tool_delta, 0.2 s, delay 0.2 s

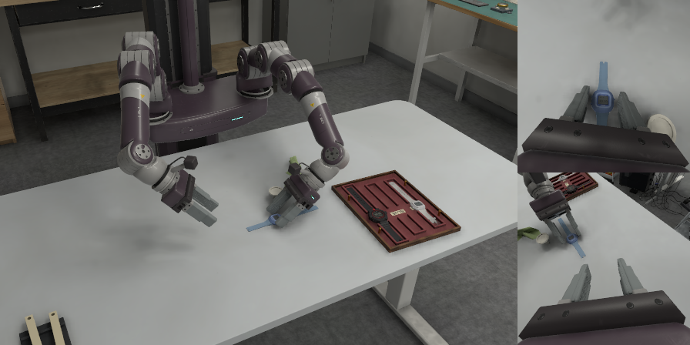R -110 754 947, 72 69 0, 1 -1 -100, 50. L 55 850 1057, -68 68 -26, -36 0 93, 51. Base. Camera 869, 0 56 83, 100 -1 0

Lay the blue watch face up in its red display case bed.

R500501501500500500500 L502500498500500499501 B500500500
